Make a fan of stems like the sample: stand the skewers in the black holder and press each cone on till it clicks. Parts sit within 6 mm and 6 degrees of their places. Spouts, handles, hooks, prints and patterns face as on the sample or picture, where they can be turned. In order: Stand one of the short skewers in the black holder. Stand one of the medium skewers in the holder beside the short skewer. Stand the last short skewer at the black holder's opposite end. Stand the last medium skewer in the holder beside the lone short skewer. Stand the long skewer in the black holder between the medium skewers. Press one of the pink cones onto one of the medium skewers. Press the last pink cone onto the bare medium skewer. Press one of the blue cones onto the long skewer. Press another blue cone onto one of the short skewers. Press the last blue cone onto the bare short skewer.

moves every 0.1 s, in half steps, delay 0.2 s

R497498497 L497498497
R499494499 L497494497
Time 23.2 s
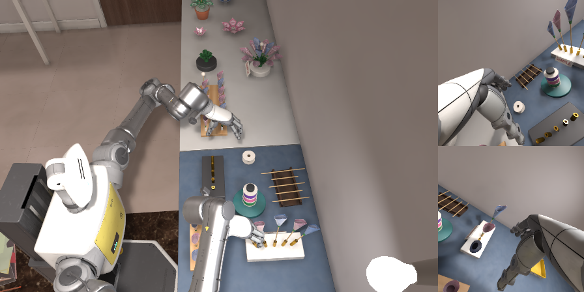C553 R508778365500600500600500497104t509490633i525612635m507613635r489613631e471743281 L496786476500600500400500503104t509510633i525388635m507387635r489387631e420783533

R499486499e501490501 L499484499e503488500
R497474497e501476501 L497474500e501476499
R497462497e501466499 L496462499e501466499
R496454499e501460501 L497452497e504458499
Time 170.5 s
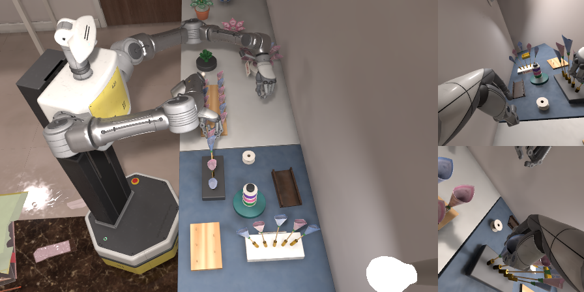C553 R483812496502591459600496496015t516533634i526564636m507563635r489543569e462720444 L537791534487594469460524589005t517464622i518435624m507453580r489456571e459761612

Rt501514496r500500497
Rt501514496r500501497
R499498499500498500500t501514496r500501497
R499498499500492503500t501514496r500501497
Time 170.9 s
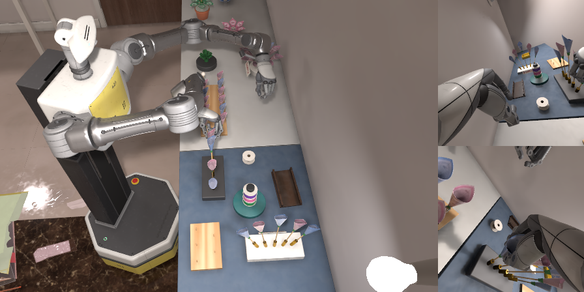C553 R483812496502591459600496496015t516533634i526563636m507563635r489543565e462720444 L537791534487594469460524589005t517464622i518435624m507453580r489456571e459761612

R497498500500486506500t501514496
R497498500501488504500t501514496r500501498
Rt501514496
Rt501514496r500502499
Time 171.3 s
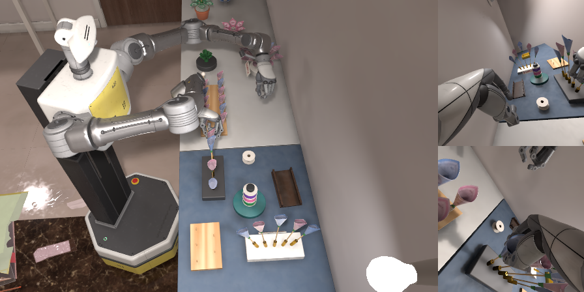C553 R483812497502591459600498502015t516533634i526563636m507563635r489544562e462720443 L537791534487594469460524589005t517464622i518435624m507453580r489456571e459761612

Rt501514496
Rt501511497i499494498m499495498
Rt500504499i500498499m500498499r500499500
Rt500499500i500501500m500501500
hold
Rt500499500i500501500m500501500
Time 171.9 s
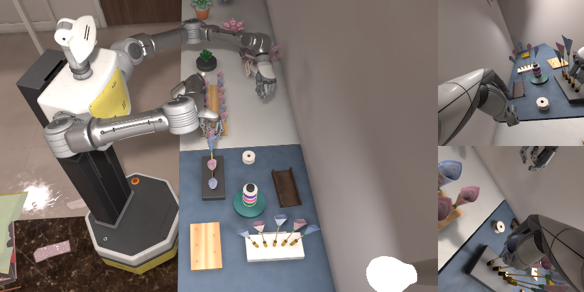C553 R483812497503592460600499504015t516532634i526564636m507563635r489546560e462719442 L537792534487594469460524589005t517464622i518435624m507453580r489456571e459761612

Ri500501500m500501500
Rt500497500i500503500m500503500
Rt499493500i500508500m500509500r500499503
Rt499491500i500511500m500512500r500499506
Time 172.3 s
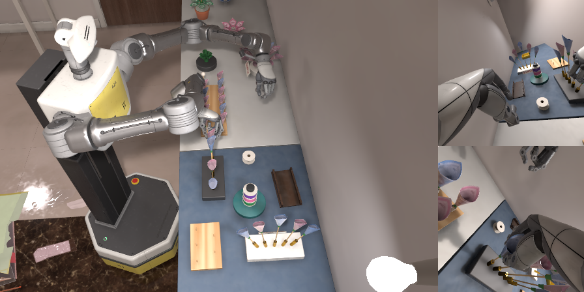C553 R483812497503592460600499504019t515531634i526565636m507565635r489545560e462719442 L537791534487594469460524589005t517464622i518435624m507453580r489456571e459761612

Rt498490500i500513500m500513500r500499506
Rt499492500i500510500m500510500r500499506
Rt499496500r500499505
Rt500499500
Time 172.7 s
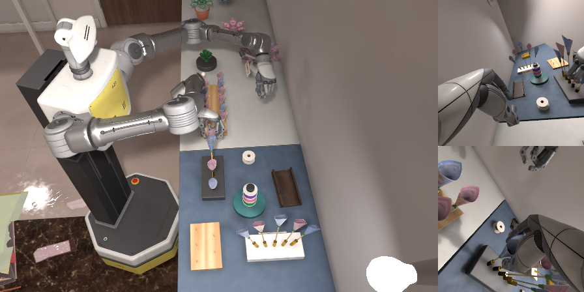C553 R483812497503592460600499504039t514522634i526576636m507577635r489544566e462719442 L537791534487594469460524589005t517464622i518435624m507453580r489456571e459761612

Rt500501500r500500502
R497496500r500500501
R497480506t500501500r500500501
R500460514
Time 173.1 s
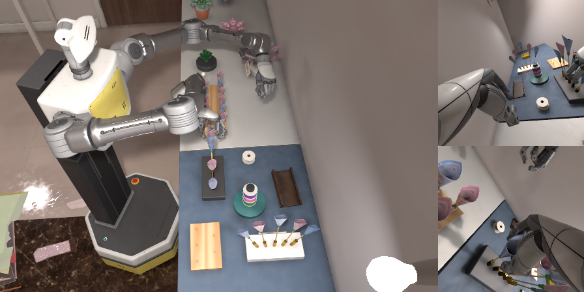C553 R483812497503592460600499504048t513518634i526582636m507582635r489543570e462719442 L537791534487594469460524589005t517464622i518435624m507453580r489456571e459761612

R501446521501500501500
R501438521506498503500
R504428507514492503500
R507422487521488502500
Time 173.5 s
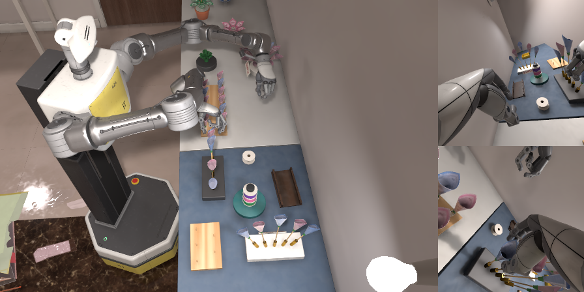C553 R483807499503592460600499504047t513519634i526582636m507582635r489543571e461715443 L537791534487594469460524589005t517464622i518435624m507453580r489456571e459761612

R511424456525488503500e499466390
R512430432524488505500e493476364
R513444412523490506500
R511456403523490506500
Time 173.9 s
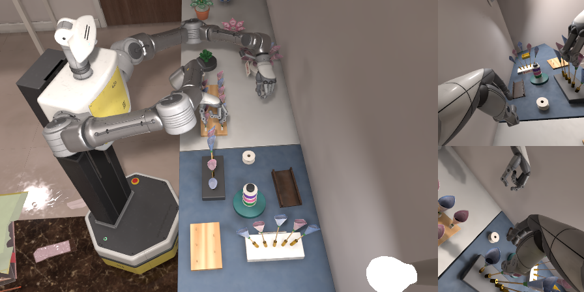C553 R485789498503596474599500512047t513519634i526582636m507582635r489543571e461705427 L537791534487594469460524589005t517464622i518435624m507453580r489456571e459761612

R509470397523490503500
R503480394523490503500
R497490391523488503500
R493498390525488503500
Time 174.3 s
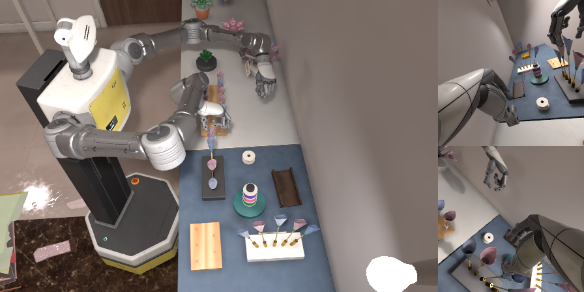C553 R488779478502600491598500520047t513519634i526582636m507582635r489543571e453703394 L537791534487594469460524589005t517464622i518435624m507453580r489456571e459761612

R490508392527488502500
R490514401525488500500
R491516422521490499500
R494514448514492500500
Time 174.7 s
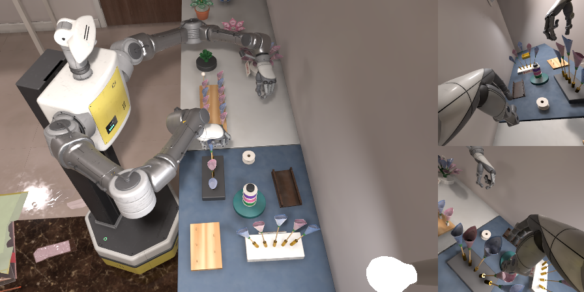C553 R487779458501600508596497528047t513519634i526582636m507582635r489543571e434710362 L537791534487594469460524589005t517464622i518435624m507453580r489456571e459761612

R496508476507496502500
hold
hold
R497498500
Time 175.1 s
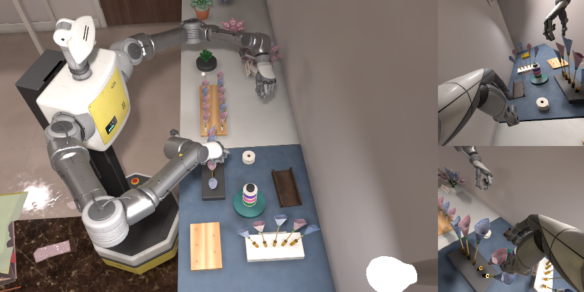C553 R485782444500598521594492535047t513519634i526582636m507582635r489543571e421716349 L537791533487594469460524589005t517464622i518435624m507453580r489456571e459761612

hold
hold
R494516500503500500500
R494534503
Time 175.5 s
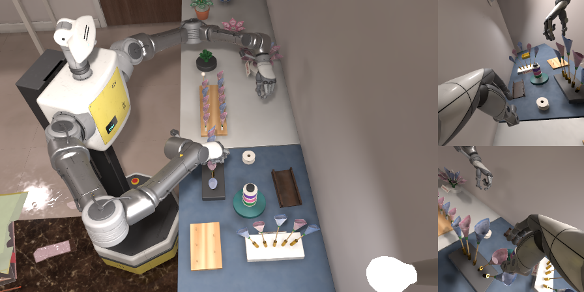C553 R486782444500598522594493534047t513519634i526582636m507582635r489543571e421716349 L537791534487594469460524589005t517464622i518435624m507453580r489456571e459761612

R494542506
R494544508501498501500
R496544510e515526507
R494544508e517528512
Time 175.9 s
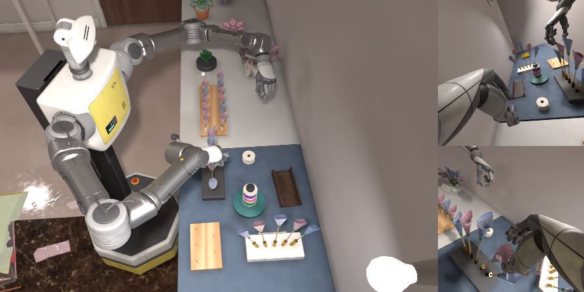C553 R485789445499597523594493535047t513519634i526582636m507582635r489543571e422720349 L537791534487594469460524589005t517464622i518435624m507453580r489456571e459761612

R494540508e514528509
R496534507e510524504
R497518503
hold
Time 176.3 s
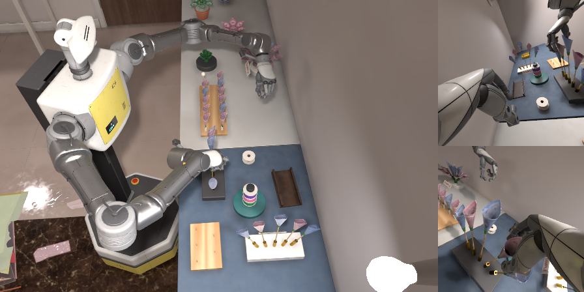C553 R485799447498597523593493535047t513519634i526582636m507582635r489543571e425726351 L537791534487594469460524589005t517464622i518435624m507453580r489456571e459761612

hold
hold
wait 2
Rt501504500i500496500m500496500
Rt501505500i500494500m500495500
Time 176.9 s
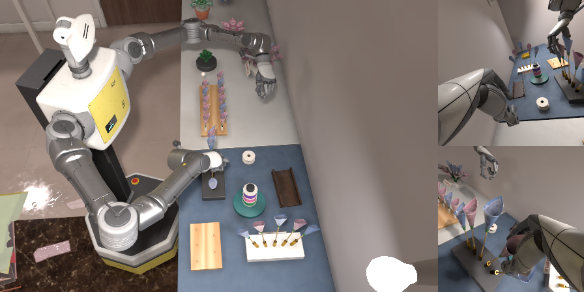C553 R484801447499597523593493535047t513519634i526582636m507582635r489543571e426728351 L537792534487594469460524589005t517464622i518435624m507453580r489456571e458760612

Rt501505500i500494500m500495500
Rt501504500i500494500m500495500
Rt501504500i500494500m500495500
Rt501504500i500494500m500495500
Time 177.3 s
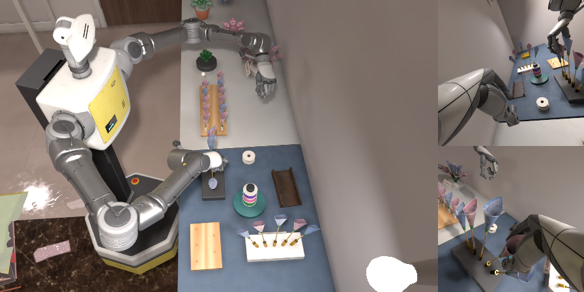C553 R484800447499597523593493535037t514524634i526576636m507577635r489543571e426728351 L537791534487594469460524589005t517464622i518435624m507453580r489456571e458760612

Rt501504500i500494500m500495500
Rt501504500i500494500m500495500
Rt501504500i500494500m500495500
Rt501504500i500493500m500495500
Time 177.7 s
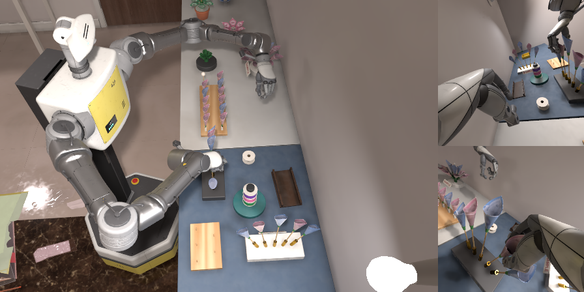C553 R485800447499597523593493535027t515528634i526570636m507572635r489543571e426728351 L537791534487594469460524589005t517464622i518435624m507453580r489456571e458760612

Rt501504500i500493500m500495500
Rt500499500i499498499m500495500
Rm500494500
Ri499500499m500494500
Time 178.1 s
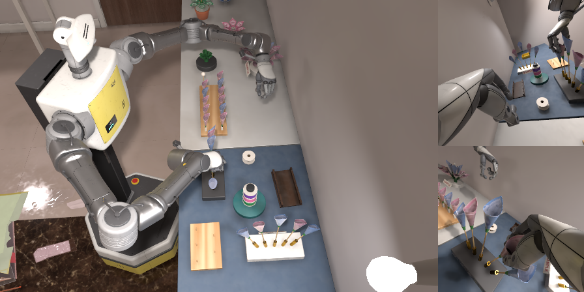C553 R485800447499597523593493535018t515531634i527564637m507566636r489543571e426728351 L537791534487594469460524589005t517464622i518435624m507453580r489456571e458760612

Rt501506499i500496499m500499499
Rt501513498i499494499m499499498r500500498
Rt501513498r500500497
Rt501512497i499494498m499496498r500500497
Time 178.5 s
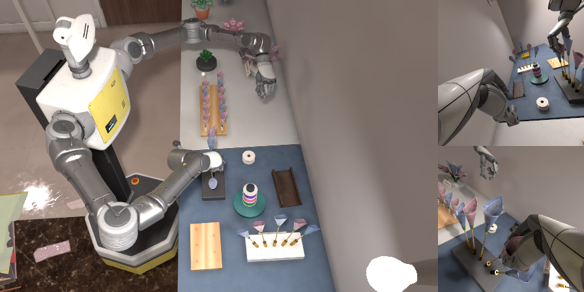C553 R485800447499597523593493535017t515529635i526562635m507562636r489543571e426728351 L537791534487594469460524589005t517464622i518435624m507453580r489456571e458760612

Rt501511497i499492497m500495498r500500497
Rt501511497r500500497
Rt501511497r500500497
Rt501512497r500500497
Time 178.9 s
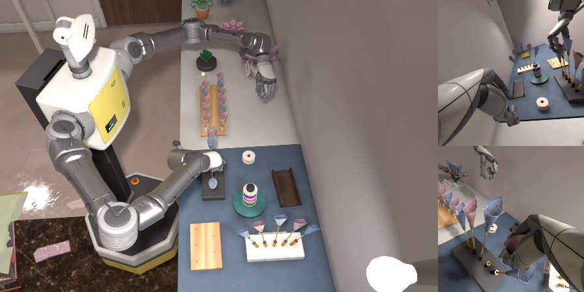C553 R484800447499597523593493535015t515532634i526563636m506563635r489543568e426728351 L537791534487594469460524589005t517464622i518435624m507453580r489456571e458760612

Rt501512497i498492498r500501497
Rt501512497r500501497
R496500499500508500500t501513497r500501497
R496500499500518503500t501513497r500501498
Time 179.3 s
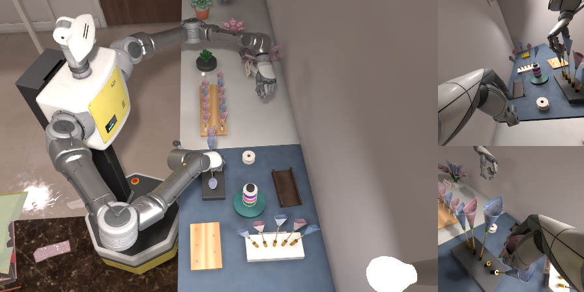C553 R484800447499597523593493535015t515531634i526562636m507563635r489544564e426728351 L537791534487594469460524589005t517464622i518435624m507453580r489456571e458760612

R499498499500524506500t501513497i498491497m500495498
R499500499498528507500t501514496r500502499
R497500500498528507500t501514496
R496498499500528506500t501515496
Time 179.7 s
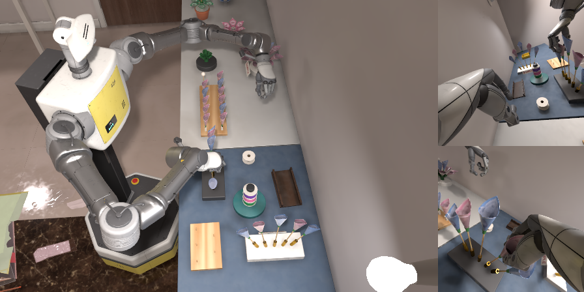C553 R485800447499597524598496521015t515531635i526562636m507562635r489545561e426729352 L537791534487594469460524589005t517464622i518435624m507453580r489456571e458760612

R497498497499522504500t501515495i498490496
Rt501515495
Rt501515495
Rt501515496
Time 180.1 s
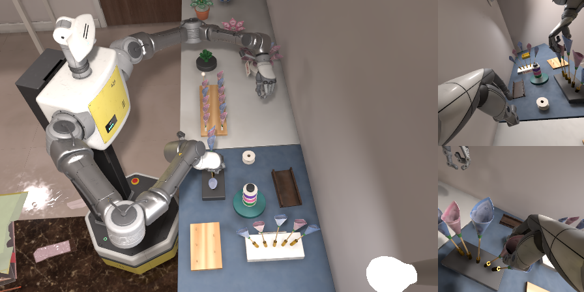C553 R484801447499597523600500504015t515532634i526562636m507562635r489547560e429731354 L537791534487594469460524589005t517464622i518435624m507453580r489456571e458760612

Rt501515496
Rt501508499i499495499m500497499
Rt500501500i500500501m500500501
Rt500499500i500501500m500501500
hold
R497500500t500500499i500501499m500501499
Rt500499500m500502500
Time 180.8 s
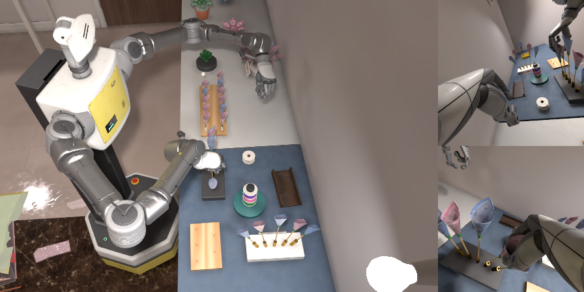C553 R485800447499597523600500504018t515529635i527563636m507563636r489547560e430731354 L537791534487594469460524589005t517464622i518435624m507453580r489456571e458760612

Rt499496500i500506500m500506500
Rt499492500i499511500m500511500r500498505
Rt498491500i499514500m500513500r500497507
Rt498490500i499513500m500513500r500497507
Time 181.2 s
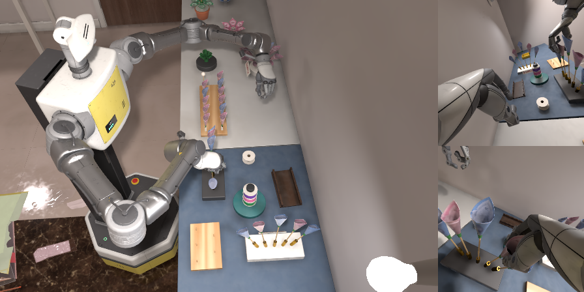C553 R485801447499597523600500504024t515527634i527567636m507567635r489547560e430731354 L537791534487594469460524589005t517464622i518435624m507453580r489456571e458760612

Rt499494500r500499506
Rt500498500r500500504
Rt500501500
Rt500502500
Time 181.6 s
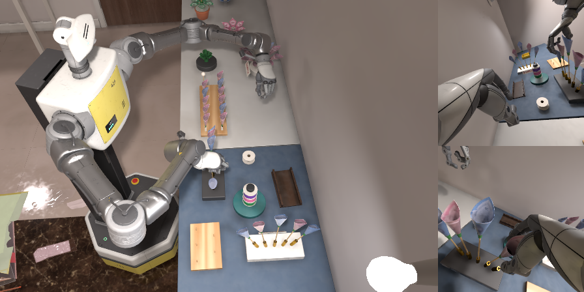C553 R485801447499597523600500504048t513517634i526581636m507582635r489543569e430731354 L537791534487594469460524589005t517464622i518435624m507453580r489456571e458760612

R499488496r500500501
R500468492
R500456489
R500452489
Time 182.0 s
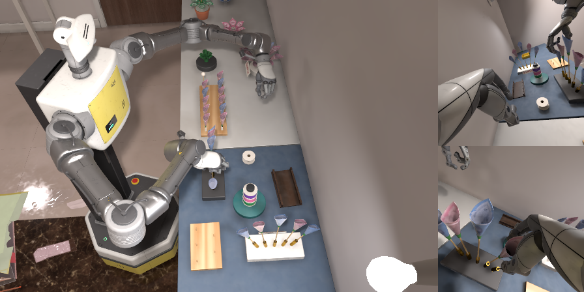C553 R485799447499597523600500504047t513519634i526582636m507582635r489544571e430731354 L537792534487594469460524589005t517464622i518435624m507453580r489456571e458760612

R500454492501500499500
R500458497500500497500
R489450500501502496500
R469434502501502496500
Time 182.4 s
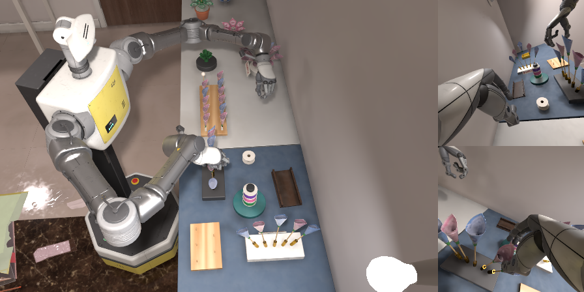C553 R485790445500597523600499504047t513519634i526582636m507582635r489544571e427724352 L537791534487594469460524589005t517464622i518435624m507453580r489456571e458760612

R449430505
R431436509499498501500
R431452509499498504500e485458496
R446468508500498506500
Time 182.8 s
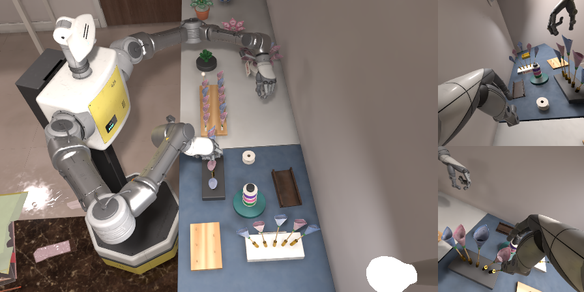C553 R478775446503597523600497503047t513519634i526582636m507582635r489544571e424716351 L537791534487594469460524589005t517464622i518435624m507453580r489456571e458760612

R466484505
R484494501500500503500
hold
hold
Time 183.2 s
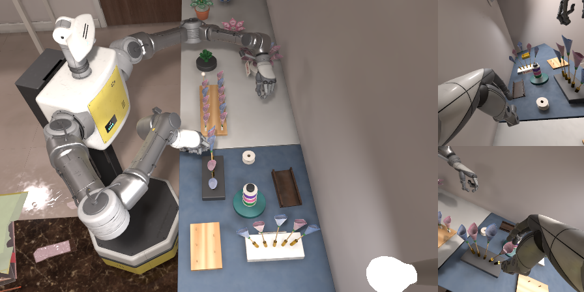C553 R468770448500597523600499504047t513519634i526582636m507582635r489544571e422710351 L537792534487594469460524589005t517464622i518435624m507453580r489456571e459761612

hold
R500504517496498496500
R501510538492496491500
R505518565485492487500
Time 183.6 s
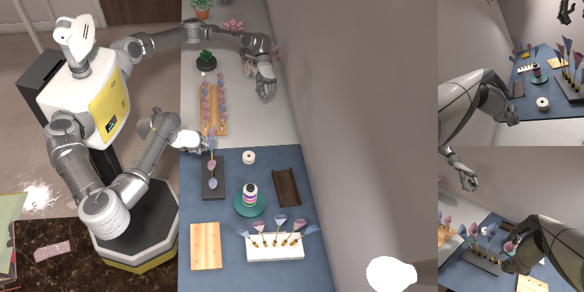C553 R468770448500597523600499504047t513519634i526582636m507582635r489544571e422709351 L537791534487594469460524589005t517464622i518435624m507453580r489456571e459760612

R510524588478492483500
R514526601472492483500
R517526603471494484500
R520526601469496488500
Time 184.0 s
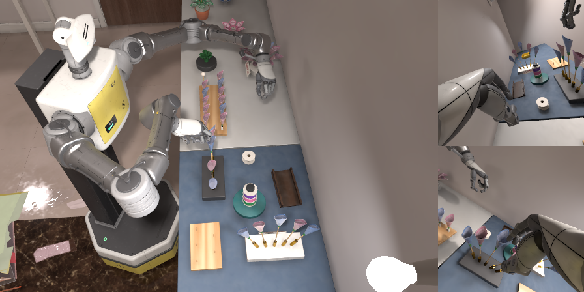C553 R470774460507599512599492509047t513519634i526582636m507582635r489544571e439709367 L537791533487594469460524589005t517464622i518435624m507453580r489456571e459760612

R521528599468496492500
R524534597466498500500
R526542592467502507500
R526552584470502512500
